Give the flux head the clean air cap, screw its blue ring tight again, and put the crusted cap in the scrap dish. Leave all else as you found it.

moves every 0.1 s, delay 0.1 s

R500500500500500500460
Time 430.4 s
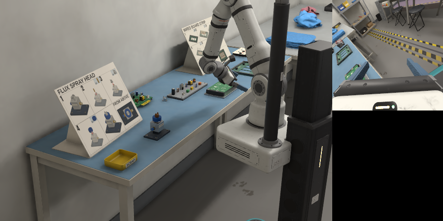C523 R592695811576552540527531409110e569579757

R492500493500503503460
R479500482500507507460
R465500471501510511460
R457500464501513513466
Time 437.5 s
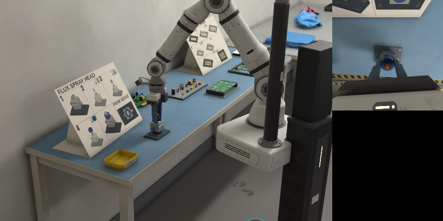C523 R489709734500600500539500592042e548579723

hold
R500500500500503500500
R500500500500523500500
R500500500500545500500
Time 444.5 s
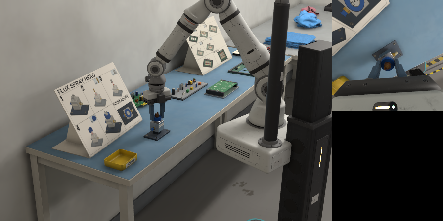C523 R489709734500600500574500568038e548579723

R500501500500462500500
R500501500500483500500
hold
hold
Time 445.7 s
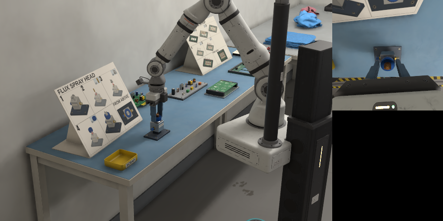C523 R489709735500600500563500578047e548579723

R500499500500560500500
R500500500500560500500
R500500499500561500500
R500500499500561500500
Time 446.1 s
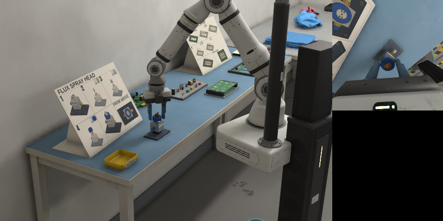C523 R489709734500600500600500495047e548579723

R500500500500561500500
R500500500499560500500
R500500500499560500500
R500499500500560500500
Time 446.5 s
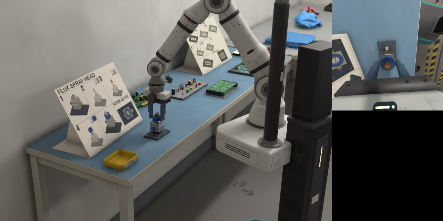C523 R489709734500600500563500423047e548579723

R501500500500561500500
R500500500500561500500
R500500500499561500500
R500499500499560500500
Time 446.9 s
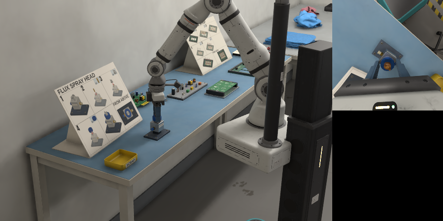C523 R489709734500600500495500400047e548579723

R501500500499560500500
R500500500500561500500
R500500500500561500500
R500500500500560500500
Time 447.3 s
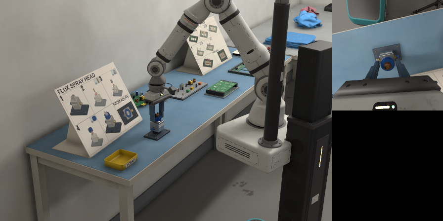C523 R489709734500600500422500437047e548579723

R500500500499560500500
R500500500499561500500
R500499500500561500500
R501499500500560500500
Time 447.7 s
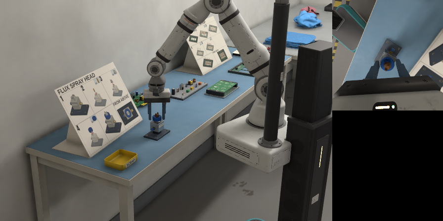C523 R489709734500600500401500515047e548579723

R500500500500560500500
R500500500499561500500
R500500500499557500460
R500500500500538500460
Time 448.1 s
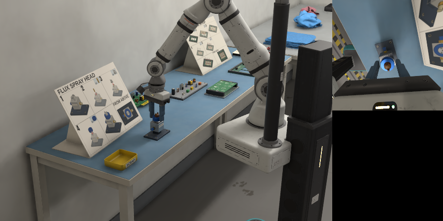C523 R489709734500600499444501583046e548579723

R500500500500518500460
R500500500500505500461
hold
hold
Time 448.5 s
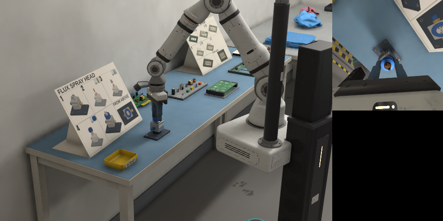C523 R489709734500600500458500591038e548579723

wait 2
R500500500501476500500
R500500500501453500500
R500500500501440500500
R500500500500440501500
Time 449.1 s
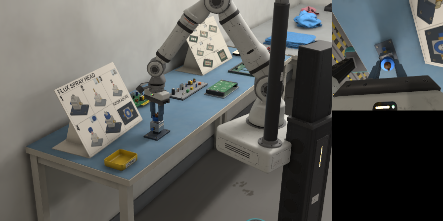C523 R489709734500600500419500559038e548579723

R500500500500439501500
R500500500501439501500
R500500500501439501500
R500500500501440501500
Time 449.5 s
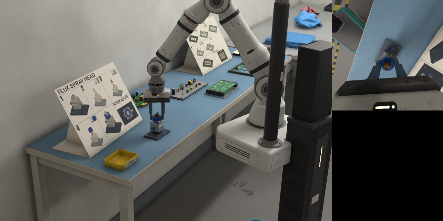C523 R489709735500600500402500479038e548579723

R500500500500440500500
R500500500500439500500
R500500500500439500500
R500500500500440500500
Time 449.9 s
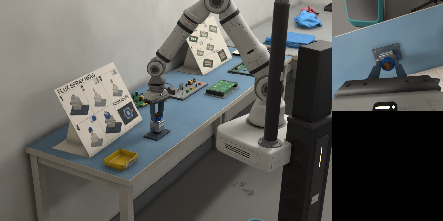C523 R489709734500600500459500409038e548579723

R500500500501440500500
R500500500501439501500
R500500500501439501500
R500500500501439500500
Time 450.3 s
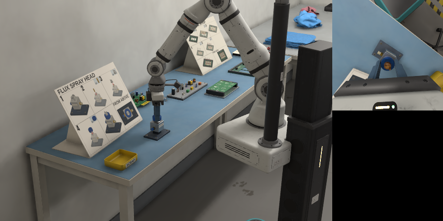C523 R489709734500600499540500408038e548579723

R500500500501439500500
R500500500501439500500
R500500500501440500500
R500500500501440501500
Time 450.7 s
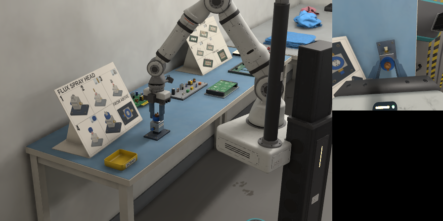C523 R489709734501600500595499468038e548579723

R500500500501439501500
R500500500501439501500
R500500500501439501500
R500500500500440501500
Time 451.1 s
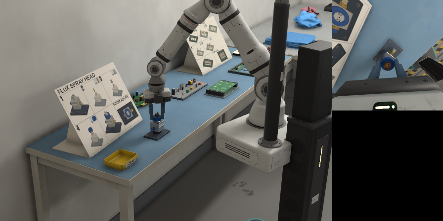C523 R489709734500600500591500540038e548579723

R500500500500440501500
R500500500500443500500
R500500500500462500500
hold
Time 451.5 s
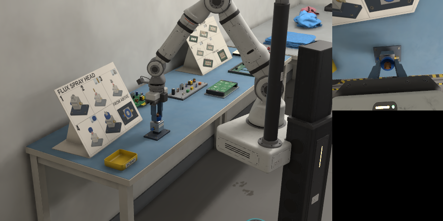C523 R489709734500600500541500591038e548579723

hold
hold
R500500500500500500510
R500500500500500500509
hold
